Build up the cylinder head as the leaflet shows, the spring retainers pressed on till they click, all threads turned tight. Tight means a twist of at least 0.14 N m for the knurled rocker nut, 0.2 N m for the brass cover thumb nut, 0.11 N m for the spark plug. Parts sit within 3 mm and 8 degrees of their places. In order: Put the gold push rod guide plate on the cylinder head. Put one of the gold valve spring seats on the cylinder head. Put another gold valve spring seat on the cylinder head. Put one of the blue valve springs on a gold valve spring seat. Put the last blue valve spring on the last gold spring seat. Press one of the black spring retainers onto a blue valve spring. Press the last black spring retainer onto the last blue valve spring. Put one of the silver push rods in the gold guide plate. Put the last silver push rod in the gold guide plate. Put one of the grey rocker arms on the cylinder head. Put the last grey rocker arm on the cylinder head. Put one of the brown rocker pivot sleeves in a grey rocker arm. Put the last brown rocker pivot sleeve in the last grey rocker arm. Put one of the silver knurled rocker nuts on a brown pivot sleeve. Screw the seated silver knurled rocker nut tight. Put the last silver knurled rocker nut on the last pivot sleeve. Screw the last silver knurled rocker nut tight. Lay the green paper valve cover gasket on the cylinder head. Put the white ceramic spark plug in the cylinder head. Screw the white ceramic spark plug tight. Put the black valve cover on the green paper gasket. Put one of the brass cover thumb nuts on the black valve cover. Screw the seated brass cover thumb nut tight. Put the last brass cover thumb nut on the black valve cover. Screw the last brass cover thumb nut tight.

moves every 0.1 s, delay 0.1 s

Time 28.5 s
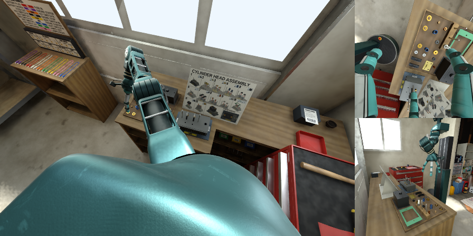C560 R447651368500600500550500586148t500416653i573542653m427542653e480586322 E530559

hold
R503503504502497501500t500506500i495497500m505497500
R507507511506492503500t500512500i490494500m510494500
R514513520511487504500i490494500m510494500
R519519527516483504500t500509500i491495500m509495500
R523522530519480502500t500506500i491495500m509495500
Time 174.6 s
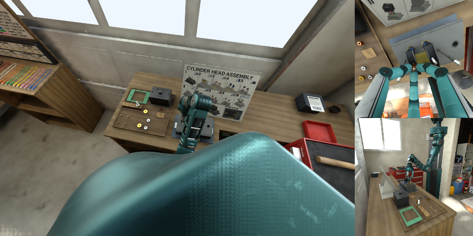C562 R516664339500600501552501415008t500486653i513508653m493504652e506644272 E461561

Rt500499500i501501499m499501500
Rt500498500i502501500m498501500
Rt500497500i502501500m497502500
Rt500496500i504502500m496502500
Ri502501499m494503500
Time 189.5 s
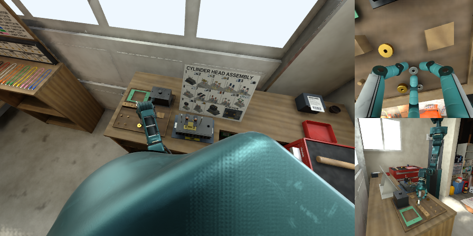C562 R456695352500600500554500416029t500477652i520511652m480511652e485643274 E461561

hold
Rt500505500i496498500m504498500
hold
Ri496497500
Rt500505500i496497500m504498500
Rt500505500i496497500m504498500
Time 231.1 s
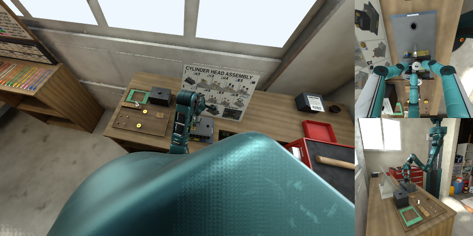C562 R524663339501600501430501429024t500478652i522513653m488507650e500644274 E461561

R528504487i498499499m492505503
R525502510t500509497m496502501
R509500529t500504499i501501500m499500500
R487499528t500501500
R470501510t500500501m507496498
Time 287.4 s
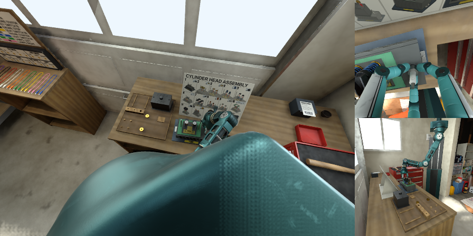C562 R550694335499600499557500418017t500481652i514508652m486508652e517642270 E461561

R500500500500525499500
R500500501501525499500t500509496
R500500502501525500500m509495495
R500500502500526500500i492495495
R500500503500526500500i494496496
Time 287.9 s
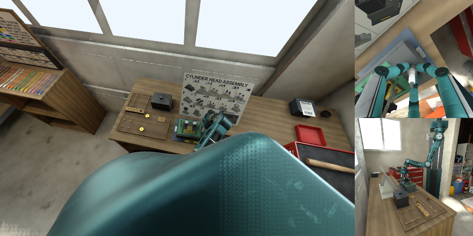C561 R550694335499600500516500401017t500479653i512507651m487508652e512645266 E461561

R499500504500523499500i496497497m510494494
R500500503500515499500t500510496m511493494
Ri493496497m511493494
Ri492495496m511493494
Rm511493494
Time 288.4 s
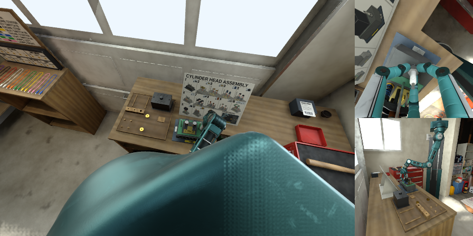C562 R550694335499600500484500401016t500482652i513508651m486508652e510646264 E461561

hold
hold
Rt500504498i496498498m506496497
Rt500499500i499500500m500500501
Ri501500500m499500500
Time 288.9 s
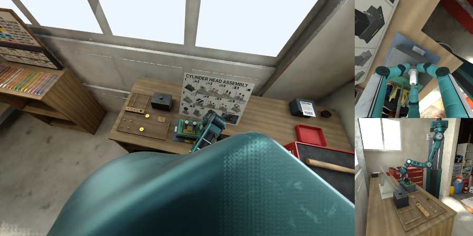C562 R550694335499600500484500401017t500482652i513508651m486508652e509646264 E461561

Rt500498500i501501500m499501500
Rt500498500i502501500m499501499
Rt500497500i503502500m498501499
Rt500499500
hold
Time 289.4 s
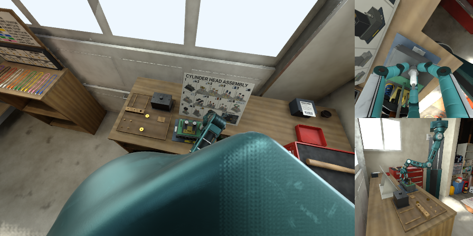C562 R550694335500600500484500401023t500479652i516509651m483510652e509646264 E461561

R500500499500491500500m499501500
R500500499500476500500t500499500i502501500m498501500
R500500499500465500500
R500500500500461500500i502501500
R500500501500460500500i501501501
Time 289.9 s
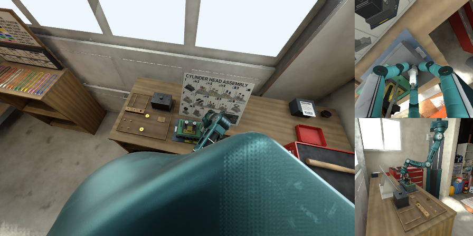C562 R550694334500600500521500402027t500478652i519511652m481511652e512645266 E461561

R501500501500460501500
R495498495500468501500
R485496487500484500500
R492497484
R516498488
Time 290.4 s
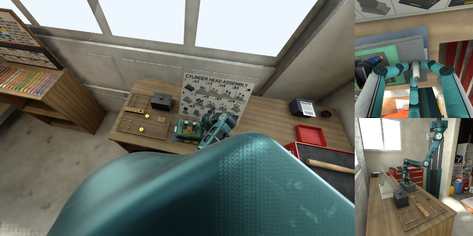C562 R546693331500600500566500425031t500478652i524514654m481511652e516643268 E461561

R529499505
R522500528
R509500538
R491499535t500503500
R474504503t500502500
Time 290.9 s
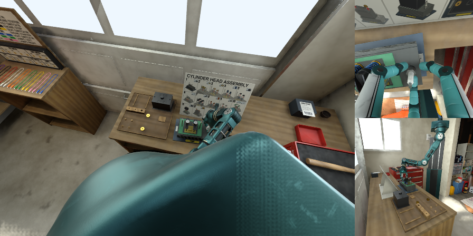C561 R553693339500600499566500425032t500477652i520511653m477513653e523639276 E461561

R478500477t500500501m507496498
R497498465t500499500
R521500472m501499500
R531500499i491495497
R524500528i498499499
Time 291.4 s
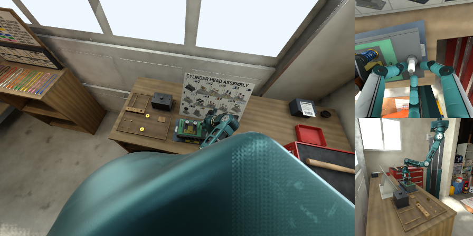C561 R552693330500600500566500425031t500475653i521512653m481511652e519643269 E461561

R512501534t500504499
R502502520502502497500
R494503502501491499500
R496501498501470499500
R497500498501465500500t500498501
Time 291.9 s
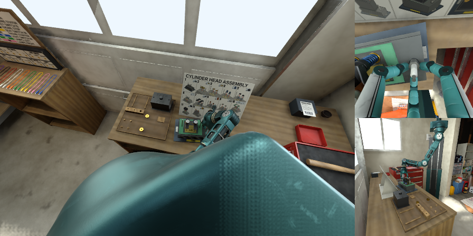C562 R550694334500600499574500433028t500479652i520511652m481511652e519640272 E461561

R497499499500480501500
R495500496500493501500
R494500494
R494500494
Ri499499500
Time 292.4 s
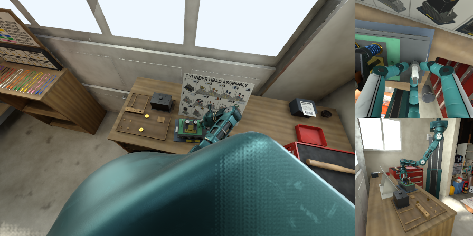C562 R550694335499600499588500453029t500477653i521512652m480511652e523637276 E461561

hold
R492500492501497499500t500505500i499500500m504497500
R490500489502496499500
R488500488t500505500
R498498497500500500500t500505500m505497500
Rt500505500
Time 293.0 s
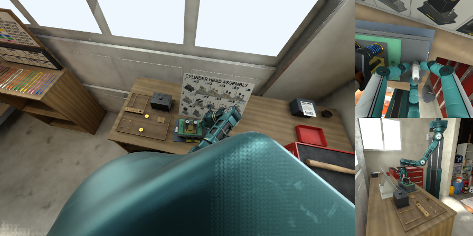C562 R549694334499600499588500453025t500482653i522512653m484509653e522638275 E461561

Rt500506500i499499500m505497500
Rt500500499m505497499
Rt500499499m505497500
R500500500500500500500m505497500
hold
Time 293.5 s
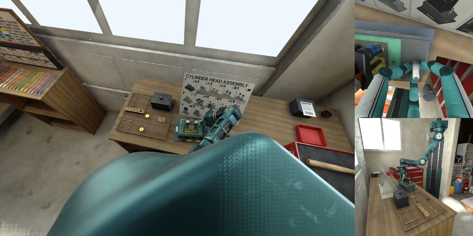C562 R550694335499600498588500452018t500484653i522513653m490506652e524637277 E461561

Rm505497500
Rt500504498i494497497m504498497
hold
R500500500500500500500t500505498i493496497
Rt500504499i494497498
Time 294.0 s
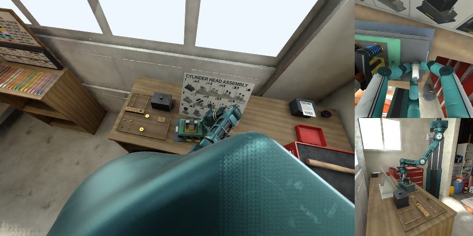C562 R551694336499600498588500452014t500484652i521512652m495503652e524636278 E461561

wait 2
Rt500503499i495497499
Rt500501500i498499500m501500500
Rt500499500i501500500m499500500
Rt500499500
Rt500498500i502501500m498501500
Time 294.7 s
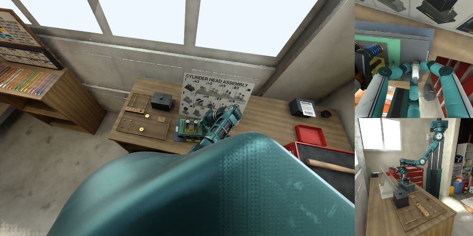C562 R551694336499600498587500451016t500484653i522513653m494503652e524636278 E461561

Rt500497500i502501500m498501500
Rt500495500i504502500m495503500
Rt500494499m489506500
Rt500494500i501500500m489506501
Ri498499499m491505501
R500500500501501500500t500497500i497498499
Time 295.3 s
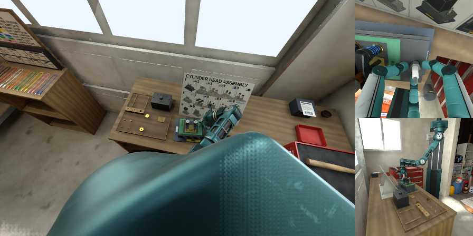C562 R551694336499600498587500451029t500477652i525515653m485508651e524636278 E461561

R499500499503514498500i496498500
R497500497503531498500t500501500i496498500
R488499502502529499500t500502500
R480498509
R480499496t500502500
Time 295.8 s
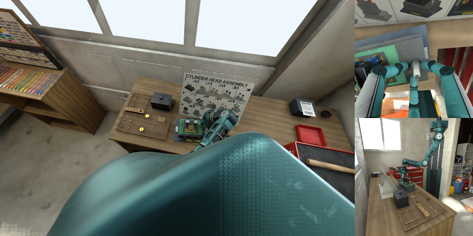C561 R548693337501600500567500425034t500476652i525515654m481511652e519641273 E461561

R487500477501499500500t500501500i490494497
R506502475i485491495
R523503480i487492495
R524501498t500504499i493496498
R514497523i500500501
